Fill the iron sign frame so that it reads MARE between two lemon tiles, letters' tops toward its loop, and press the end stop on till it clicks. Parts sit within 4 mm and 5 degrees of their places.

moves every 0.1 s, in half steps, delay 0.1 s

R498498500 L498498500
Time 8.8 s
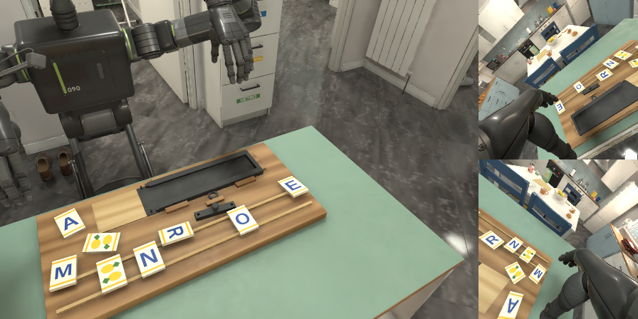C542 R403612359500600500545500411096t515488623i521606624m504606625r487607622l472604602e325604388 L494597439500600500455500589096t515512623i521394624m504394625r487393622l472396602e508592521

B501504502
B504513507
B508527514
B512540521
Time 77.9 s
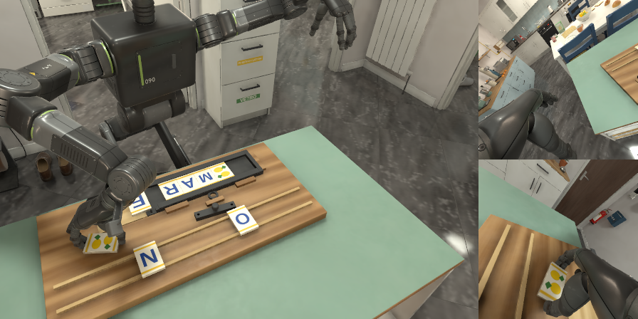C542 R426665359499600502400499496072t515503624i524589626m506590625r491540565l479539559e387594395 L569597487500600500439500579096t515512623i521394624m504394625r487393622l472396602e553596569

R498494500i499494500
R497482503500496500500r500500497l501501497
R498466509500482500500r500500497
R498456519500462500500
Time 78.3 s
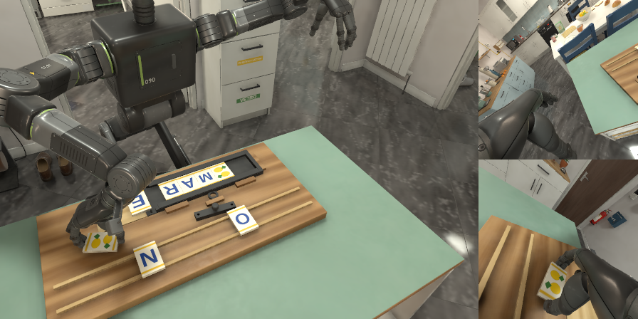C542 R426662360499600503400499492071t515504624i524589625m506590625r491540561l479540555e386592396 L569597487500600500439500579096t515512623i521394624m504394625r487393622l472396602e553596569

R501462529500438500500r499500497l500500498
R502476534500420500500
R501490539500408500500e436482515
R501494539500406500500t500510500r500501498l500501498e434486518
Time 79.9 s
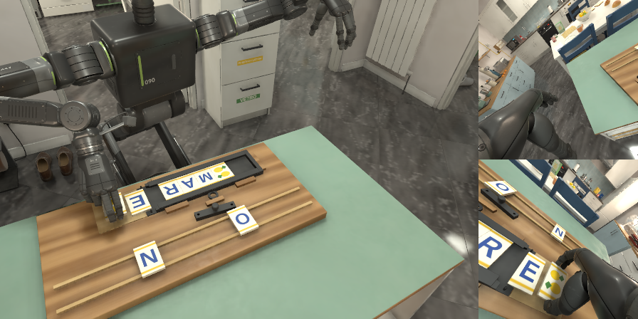C542 R427661383498600498544499410071t515504624i524589625m506590625r490542556l478542551e338605411 L569597487500600500439500579096t515512623i521394624m504394625r487393622l472396602e553597568

hold
R498502500
hold
hold
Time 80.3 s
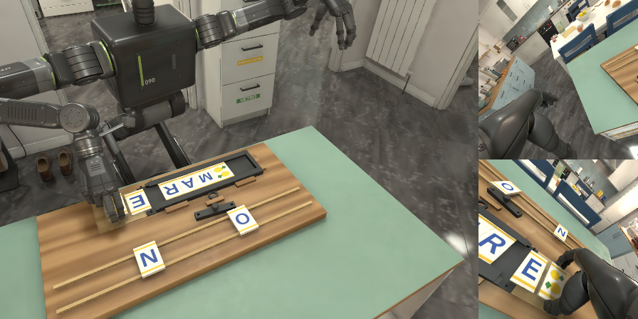C542 R427661383498600498545499411071t515504624i524589625m506590625r490542556l478542551e338606411 L569597487500600500439500579096t515512623i521394624m504394625r487393622l472396602e553597568

hold
R500504502
R502512501
R512512507
R524508513
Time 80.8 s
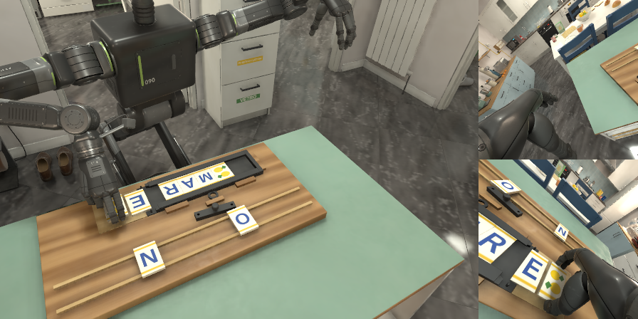C542 R428663383498600498545499411071t515504624i524589625m506590625r490542556l478542551e339606410 L569597487500600500439500579096t515512623i521394624m504394625r487393622l472396602e553597568

R533502517
R535500518
R536498520
R536498520
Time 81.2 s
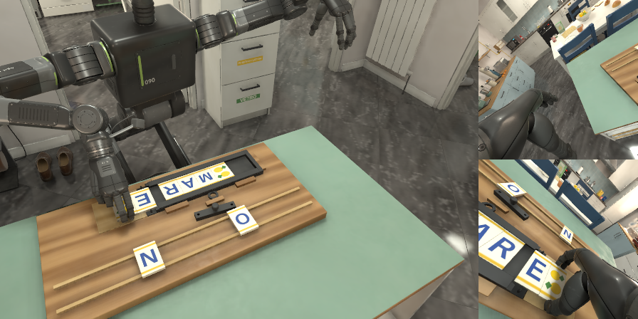C542 R434664386498600498545499411071t514504624i524589625m506590625r490542556l478542551e346602406 L569597487500600500439500579096t515512623i521394624m504394625r487393622l472396602e553597568

R528498516500500500500
R521498511
R510498508
hold
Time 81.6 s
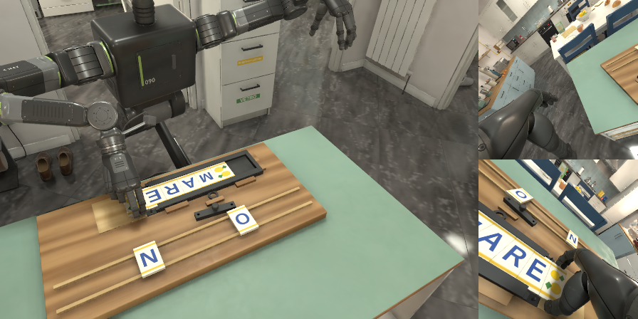C542 R439664389498600498545499411071t514504624i524589625m506590625r490542556l478542551e351600403 L569597487500600500439500579096t515512623i521394624m504394625r487393622l472396602e553597568

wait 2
R500498500t501505500i500497500m500498500
Rt499500500i500499500m500499500
R500498502t500499500i500501500m500501500
R500498502t500499500i500502500m500502500
Rt500498500i500503500m500503500
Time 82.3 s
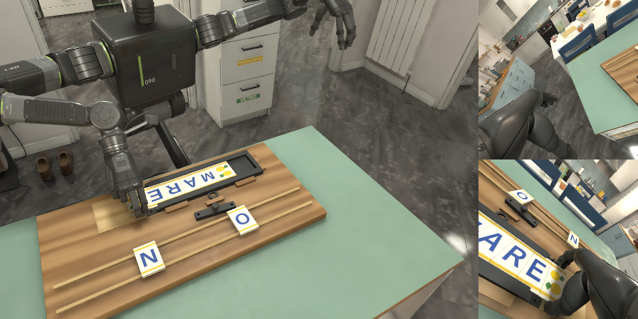C542 R440664389498600498545499411074t513502624i524590625m506590625r490542556l478542551e352600403 L569597487500600500439500579096t515512623i521394624m504394625r487393622l472396602e553597568

Rt500498500i500503500m500503500
Rt501496500i500504500m500504500r500500503l500499503
Rt501498500r500499504
Rt501499500r500497505l501498506
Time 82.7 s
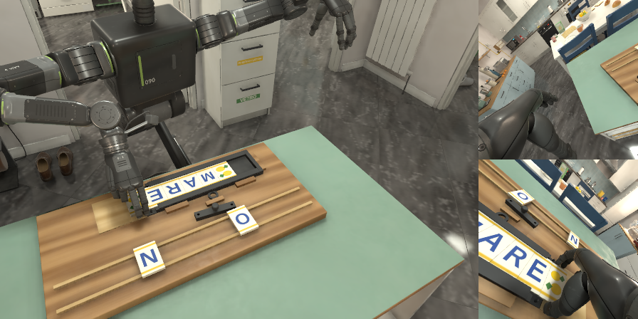C542 R440664389498600498545499411081t514498624i524594625m506594625r490542558l478541552e352600403 L569597487500600500439500579096t515512623i521394624m504394625r487393622l472396602e553597568

Rt501500500r500499505l500499503
Rr500499504
Rr500501503l500500502
R496498499r500500502
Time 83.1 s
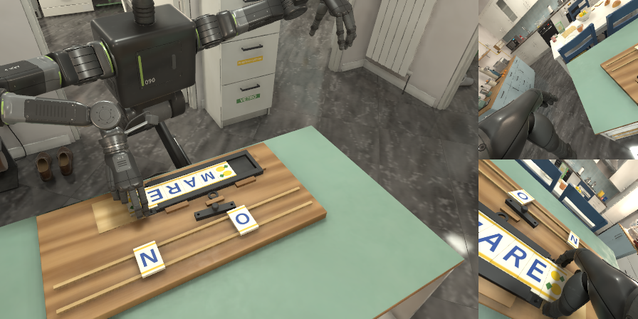C542 R440664389498600498545499411082t515498624i524595625m506595625r490540564l478540556e352600403 L569597487500600500439500579096t515512623i521394624m504394625r487393622l472396602e553597568

R491498496r500500502
R482498492l500500502
R470498487
R463498482
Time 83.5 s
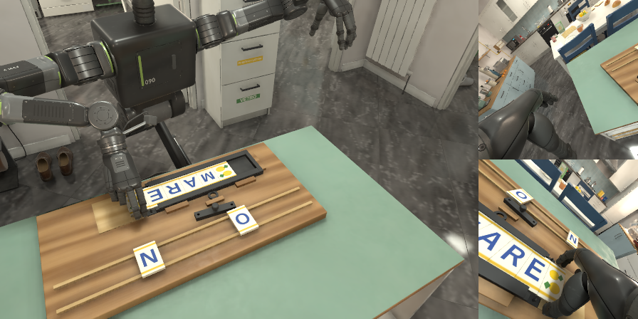C542 R438664388498600498545499411082t515498624i524595625m506595625r490540566l478540559e348601405 L569597487500600500439500579096t515512623i521394624m504394625r487393622l472396602e553597568

R460498481l501499501
R465498484
R474498488
R484498494
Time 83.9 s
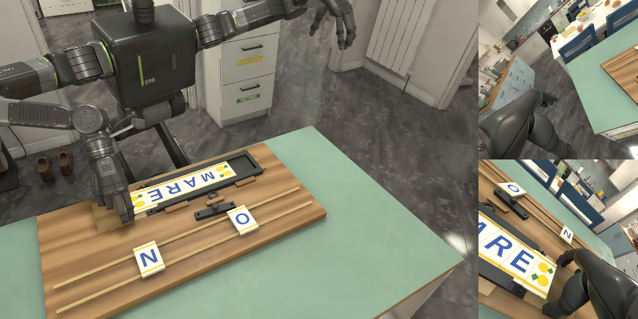C542 R431664384498600498545499411082t515498624i524595625m506595625r490540566l479539560e341605409 L569597487500600500439500579096t515512623i521394624m504394625r487393622l472396602e553597568

hold
hold
hold
R500498500500502500500t500507500i500494500m500494500
Rt500513500i500489500m500489500
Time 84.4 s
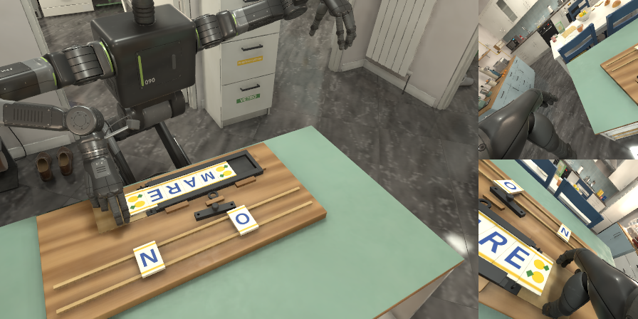C542 R429664384498600498545499411082t515498624i524595625m506595625r490540566l479539560e340606409 L569597487500600500439500579096t515512623i521394624m504394625r487393622l472396602e553597568

R500500500500504500500t500513500i500488500m500488500
R500500502500506498500t500513500i500488500m500488500
R500498502500508498500t500511500i500489500m500488500
R500498502500510498500t501503500i500499500m500499500l500500499
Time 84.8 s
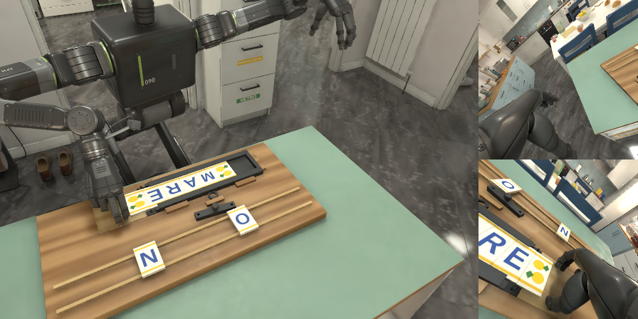C542 R429664384499600498542499409052t515514624i524580625m506580625r490540566l479539560e341605409 L569597487500600500439500579096t515512623i521394624m504394625r487393622l472396602e553597568

R500498502500510498500t501507499i499497499m500497499r500500497l500500498
R500500502500510498500t501508499i499496499m500497499l501500497
R500498502501510498500t500500501i500498500m500498500r500500501l500500501
R499498502501508498500t500498501
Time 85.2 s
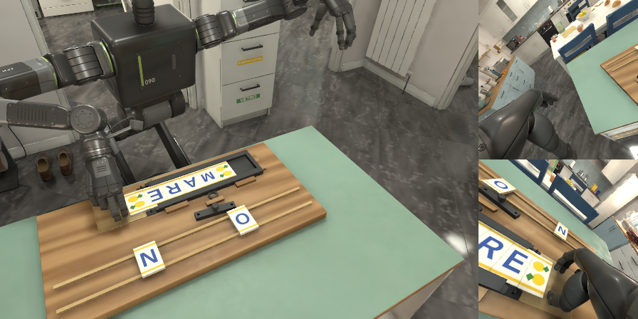C542 R430664384500600498536498407037t516522623i523574625m506575624r491540564l479539558e342605408 L569597487500600500439500579096t515512623i521394624m504394625r487393622l472396602e553597568

R499498502500506498500t500503500i500499500m500498500r499500501l500500501
R500500502500504500500t500501500i500500501m500500501r500500501l500501500
R507500504t500505499i500498500m500498500r500500499l500500499
R516500508t500498500i500499500r500500501l500500501
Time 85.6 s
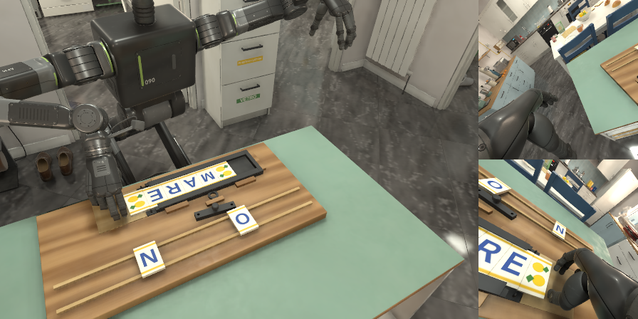C542 R430664384500600498532498405038t515522624i523575626m506575625r490540566l479539559e343604407 L569597487500600500439500579096t515512623i521394624m504394625r487393622l472396602e553597568

R524498515t500497501
R531498517
R533498519t501496500
R535500518t501497500
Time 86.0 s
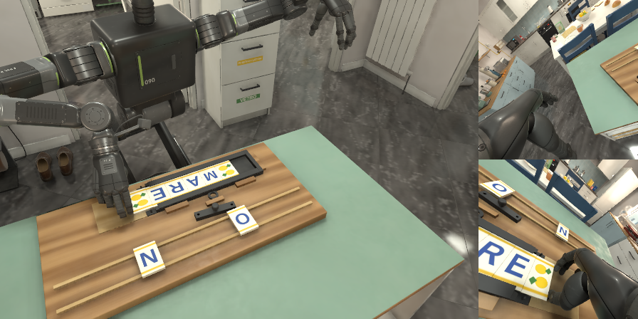C542 R435664387500600498532499405038t514521625i523573625m506574625r490540566l479539560e349602404 L569597487500600500439500579096t515512623i521394624m504394625r487393622l472396602e553597568

R533500519
R533498519t502498500i501501500
R531498517
R528500516t502499500e536484487
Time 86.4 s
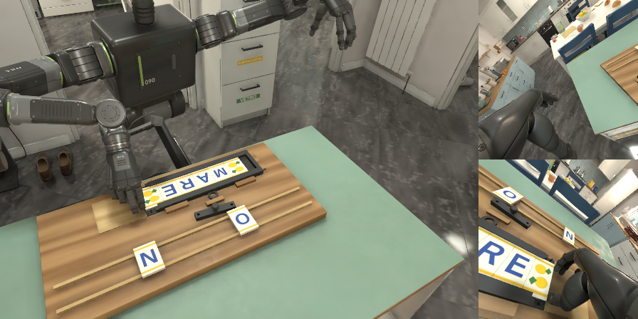C542 R441664390500600498532499405040t514519624i524573625m506574625r490540566l479539560e358599400 L569597487500600500439500579096t515512623i521394624m504394625r487393622l472396602e553597568

R519498512t502500500e525486492
R512498507t501501500l500500499
Rt501506500i500498500m500498500r500500498
Rt500509499i499496500m500496499r500500497l501500497
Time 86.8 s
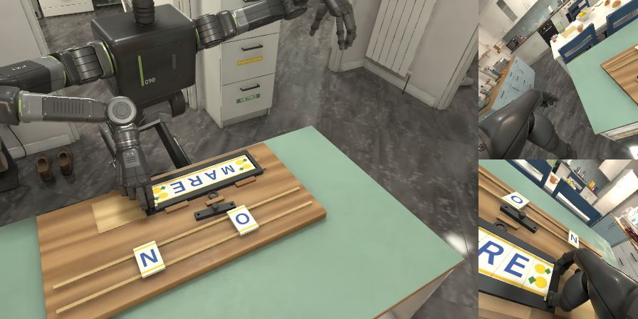C542 R445664392500600498532499405040t515519624i524574625m506574625r490540566l478539560e362597399 L569597487500600500439500579096t515512623i521394624m504394625r487393622l472396602e553596568

Rt501509499r500500497
Rt500504500m500499500r500500497l501501497
Rt500499500i501500500r500500497
R496498501i500501500m500501500r500500498l500500499
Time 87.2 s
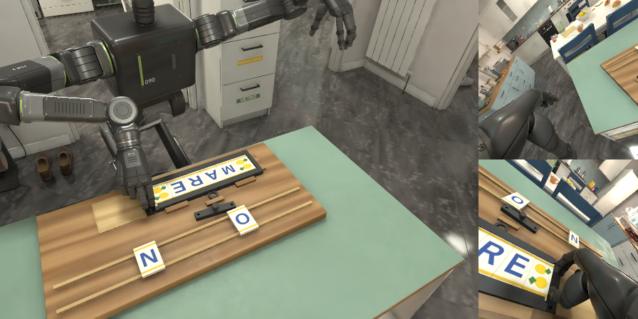C542 R445664392500600498532499405029t515527624i523571625m506571625r490540562l479540556e362597399 L569597487500600500439500579096t515512623i521394624m504394625r487393622l472396602e553596568

R491498498t500495500i500502500m500502500r500500501l500499501
R491494498t500493500i500504500m500504500r500501503l500500502
R493484498t500493501m500504501r500501504l500500502
R502468500500504500500r500500502l500500502
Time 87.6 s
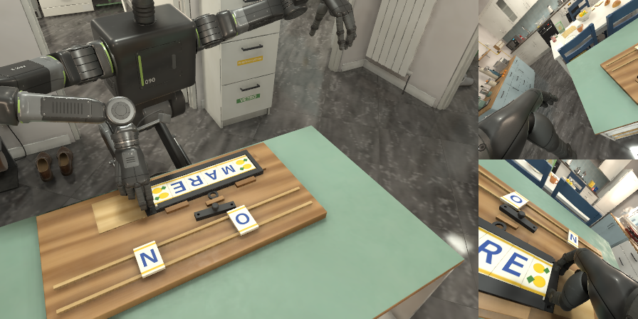C542 R444663392500600499532499405039t515520624i524574625m506574625r490540564l479539558e360597400 L569597487500600500439500579096t515512623i521394624m504394625r487393622l472396602e553596568

R510450498500512500500r500500502l500500502
R532444494500530500500
R559450490500556500500e620446485
R583466484500578500500e666448487
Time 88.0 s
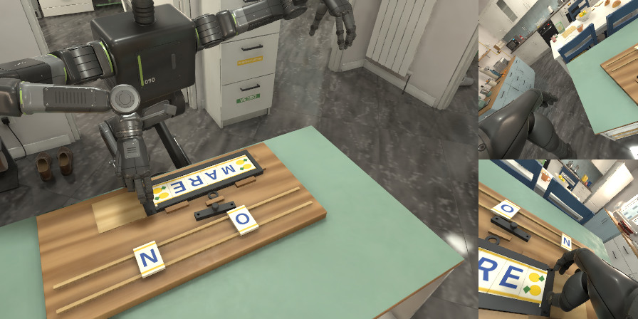C542 R450654391500600499513499401043t515518625i524575625m506575625r490540566l479539559e370591398 L568597487500600500439500579096t515512623i521394624m504394625r487393622l472396602e553596568

R597482483499590502500
R597494483500592502500
R595498483500590502500e671490527
R588498483500588500500e661484545
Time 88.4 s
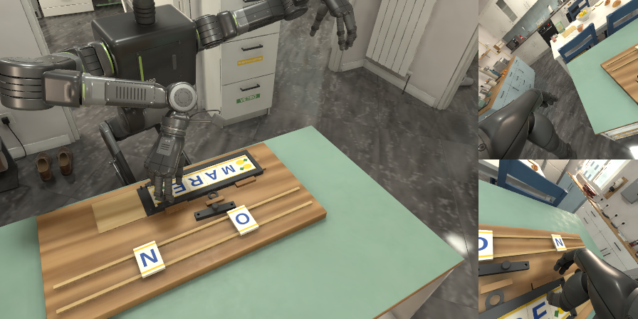C542 R469652387498600500454499411043t515518625i524575625m506575625r490540566l479539560e405586399 L569597487500600500439500579096t515512623i521394624m504394625r487393622l472396602e553597568

R583498484498584500500e649494555
R576498484498576499500e629522549
R565506486500564498500e609546542
R550508486500552498500e585548537
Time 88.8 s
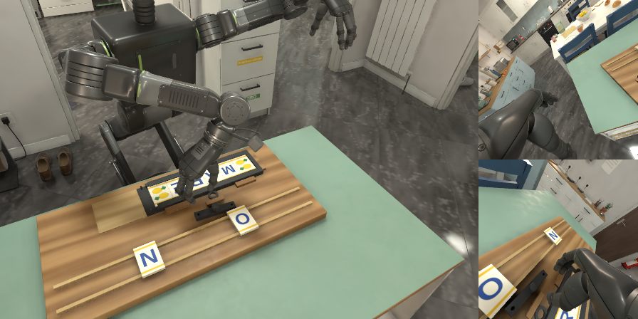C542 R484652384498600501416498446043t515518625i524575625m506575625r490540566l479539560e431589409 L569597488500600500439500579096t515512623i521394624m504394625r487393622l472396602e553596569

R533510490500534498500
R517510494500520498500
R508508498500510498500
R502506500500506500500
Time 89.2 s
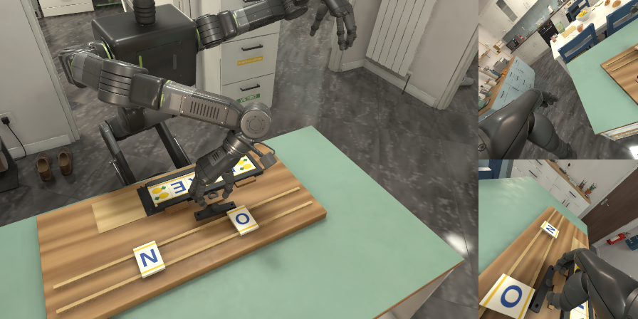C542 R490655383498600501408499462043t515518625i524575625m506575625r490540566l479539560e439595413 L569597487500600500439500579096t515512623i521394624m504394625r487393622l472396602e553596568

hold
hold
hold
hold
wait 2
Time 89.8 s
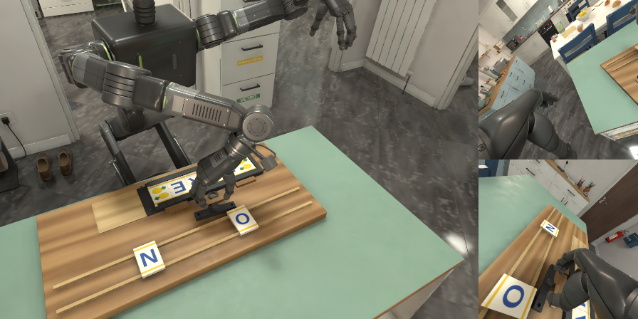C542 R490655383498600501407499463043t515518625i524575625m506575625r490540566l479539560e440596414 L569597487500600500439500579096t515512623i521394624m504394625r487393622l472396602e553596568

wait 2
R496506499498500499500t500505500i500497500m500496500
R496514499t500506500i500496500m500495500
R496520499498500499500t500506500i500496500m500495500
R496520501498500499500t500501500i500499500m500499500
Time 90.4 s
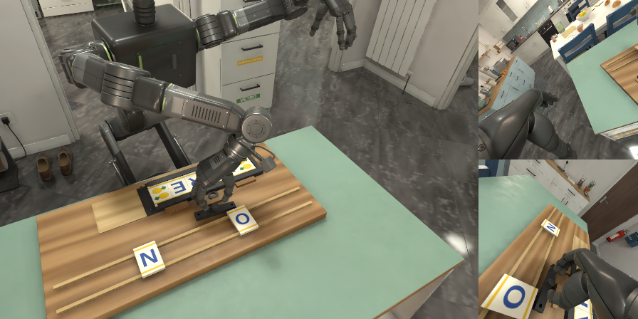C542 R490658383499600500407499463033t515523625i524571625m506570625r490540566l479539560e440596413 L569597487500600500439500579096t515512623i521394624m504394625r487393622l472396602e553596568

R496520501t500505499i500498500m500498499r500500499l500500499
R496516501t500502500m500498500r499500500l500499500
R498508499t500503500i500499500m500498500
R498502500t500506499i500497500m500497500r500500498l501500499
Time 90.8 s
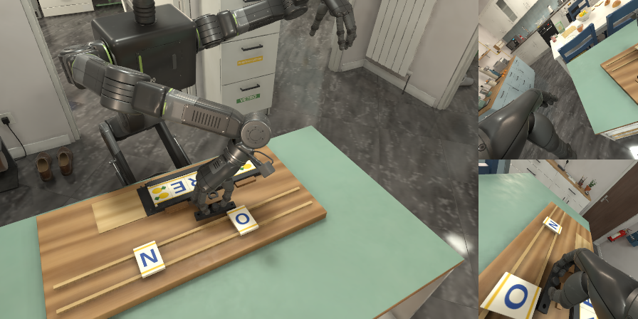C542 R490661383499600499407499463028t515526624i524570625m506568625r490540566l478539559e439598412 L569597487500600500439500579096t515512623i521394624m504394625r487393622l472396602e553596568

Rt500499500i500499500m500500501r501500500l501500500
Rm500501500
Rr500500501l500500501
Rt500504500i500496500m500494499
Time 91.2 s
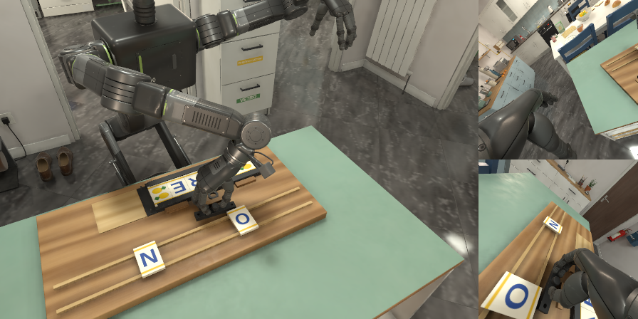C542 R490661383499600499407499463028t515526624i524568625m506568625r491540566l479539559e440598413 L569597487500600500439500579096t515512623i521394624m504394625r487393622l472396602e553596568

Rm500495500
Rt500505500i500496500m500495500
Rt500504500i500495500m500495500
Rt500503500m500495500
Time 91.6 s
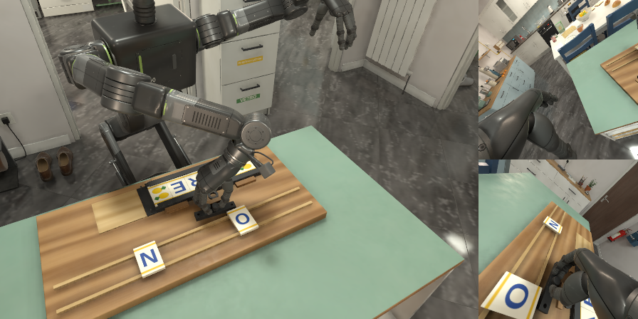C542 R490661383499600499407499463017t515531624i524563625m506562625r490540566l479539560e440598413 L569597487500600500439500579096t515512623i521394624m504394625r487393622l472396602e553596568

Rt500499500i500495500m500495500
Ri500495500m500495500
Ri500495500m500500499
Ri500495500
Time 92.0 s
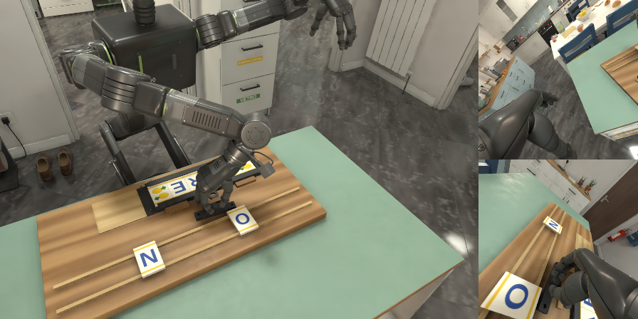C542 R490661383499600499407499463014t515530625i524558626m506558626r490540566l479539560e440598413 L569597487500600500439500579096t515512623i521394624m504394625r487393622l472396602e553596568

Rt500502500i500499500m500498500
Rt501511497i499496498m500494498r500500499l500500499
Rt501516495i498493497m499491497r500500497l501500497
R496492501t501517495i498492497m499491496
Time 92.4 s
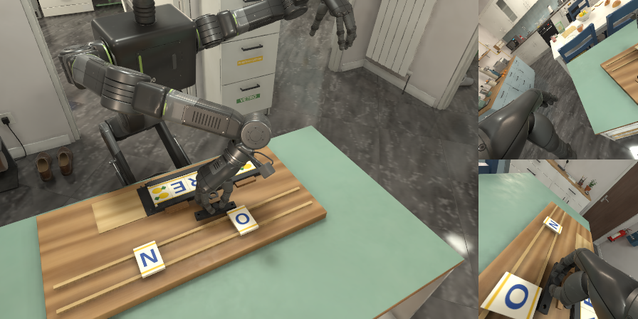C542 R490661383499600499407499463010t516532624i524556625m506557625r490540565l479539558e440598413 L569597487500600500439500579096t515512623i521394624m504394625r487393622l472396602e553596568

R496482501t501517495i498492497m499491496r500500497l501501497
R488466501500492500500i498491497m500491496r500500497l501500497
R476450504500478500500
R456446506500458500500t501518494m500490496r500500497l500500498
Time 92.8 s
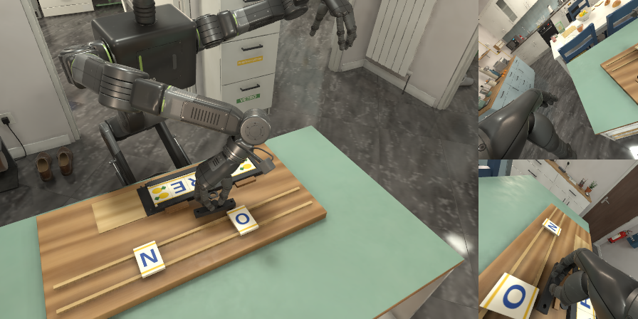C542 R488656383499600499410499457010t515532624i523556625m506557625r490540561l480539555e436594411 L569597487500600500439500579096t515512623i521394624m504394625r487393622l472396602e553596568

R437460511500438500500t501521493i498490496m499489495r500500497l500500498
R423478514500424500500t502523491i498489495m499488494
R415490516502414500500t502524491i498488495m499487494r500501498l500501498
R410496518502408500500m499487493e353462470
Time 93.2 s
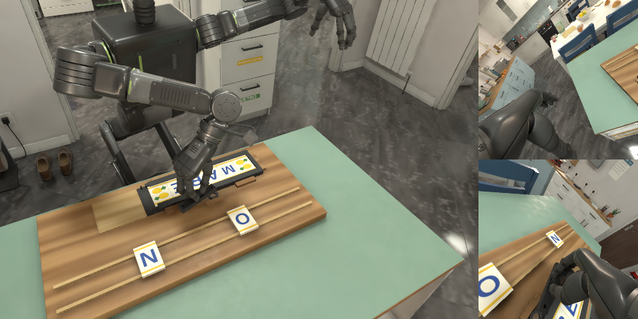C542 R475651385500600499439499421009t515533624i524556625m506557625r491540558l479540553e414582404 L569597487500600500439500579096t515512623i521394624m504394625r487393622l472396602e553596568

R406498521502404500500r499501498
R407498523500404500500
R407500523500404502500r499501499l500501499
R412502519500410502500
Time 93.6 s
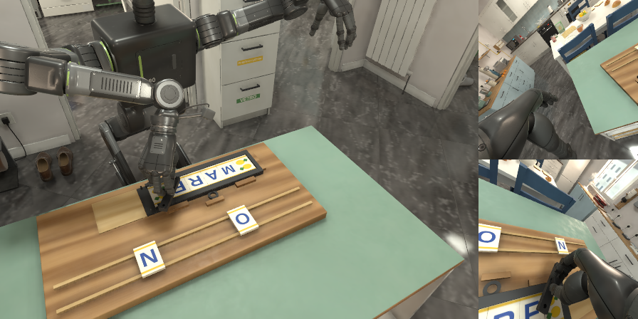C542 R457651389500600499500499400008t515533624i524555625m505556625r490541557l479541551e382581400 L569597487500600500439500579096t515512623i521394624m504394625r487393622l472396602e553596568

R426508516500424500500e349542516
R443512512500442500500t501524491m501488494r500502499e383546518
R463516509500462500500
R479516505500478500500
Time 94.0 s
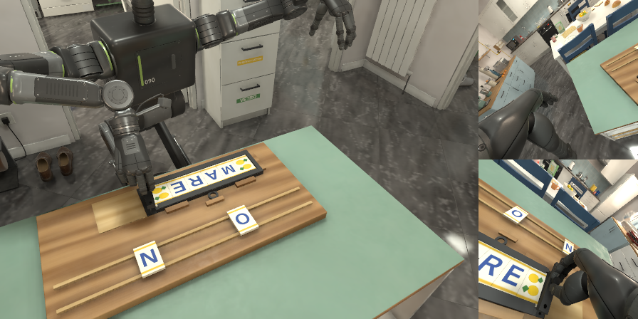C542 R446653391501600499541499409008t515533624i524555625m506556625r490543556l478541551e358589403 L569597487500600500439500579096t515512623i521394624m504394625r487393622l472396602e553597568

R488512503502488500500e474528502
R492508502e485522499
R496504501500498500500e493516498
hold
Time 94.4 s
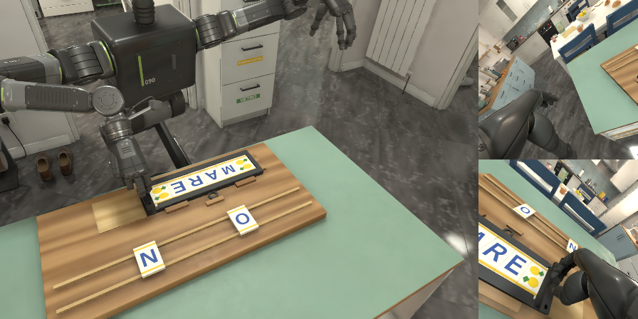C542 R444655392501600500546499411008t515533624i524555625m506556625r490543556l478541551e354594403 L569597487500600500439500579096t515512623i521394624m504394625r487393622l472396602e553597568

hold
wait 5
R500498502
R500500502498502500500
R500502502495504503500
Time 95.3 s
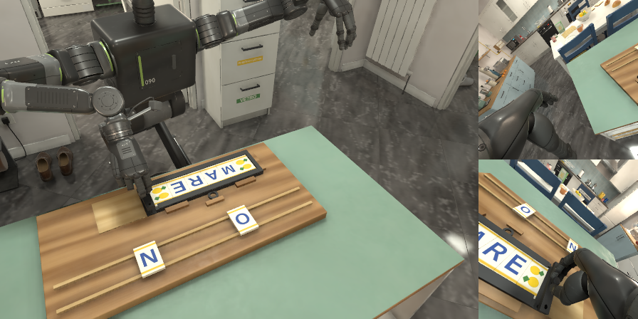C542 R444656392501600499546499411008t515533624i524555625m506556625r490543556l478541551e355594403 L569597487500600500439500579096t515512623i521394624m504394625r487393622l472396602e553597568

R500504502493504504500
R500506502493504504500i497490496m499487493
R500508502
R499510502498502500500
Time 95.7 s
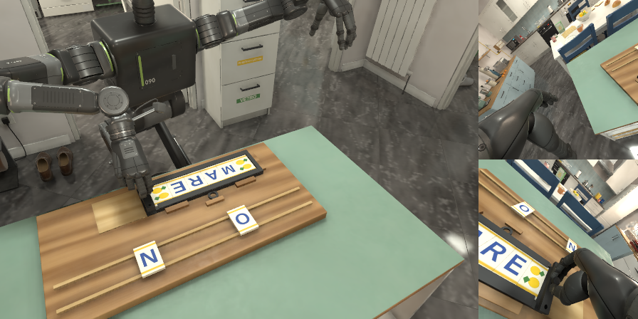C542 R445657392498600495543496410009t515533624i524556625m507556625r490543556l478541551e358593402 L569597487500600500439500579096t515512623i521394624m504394625r487393622l472396602e553597568

R499510502
R498510500
R498508500
R498508500
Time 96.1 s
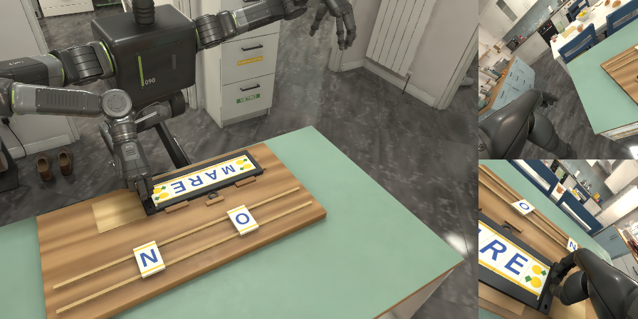C542 R445659392498600495543496410009t515533624i523556625m507556625r490543556l478541551e359594401 L569597487500600500439500579096t515512623i521394624m504394625r487393622l472396602e553597568

hold
hold
hold
R498502500
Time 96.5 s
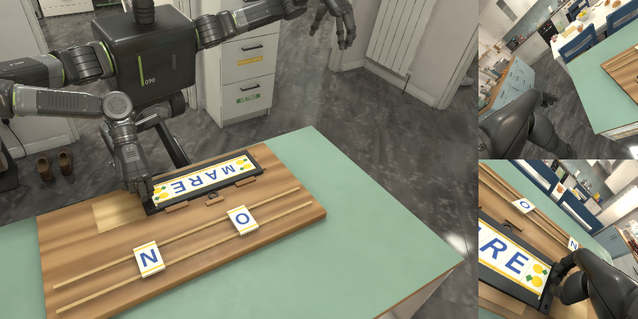C542 R445660392498600494543496410009t515533624i523556625m507556625r490543556l478541551e359594401 L569597487500600500439500579096t515512623i521394624m504394625r487393622l472396602e553597568

R498504500
R498506500i498490496m499486492
R498508500
R498512500
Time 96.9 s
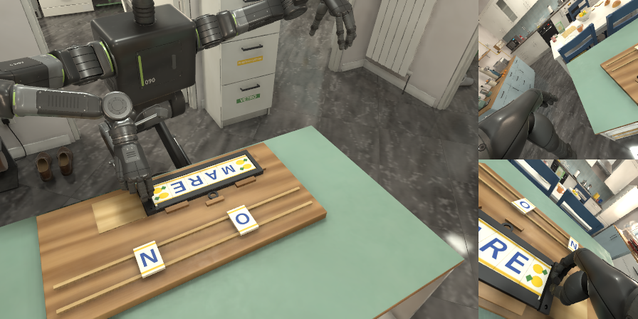C542 R445660392498600494543495410009t515533624i524556625m508557625r490543556l478541551e359594401 L569597488500600500439500579096t515512623i521394624m504394625r487393622l472396602e553597568

R499514502
R499516502
R498520500
R498522500
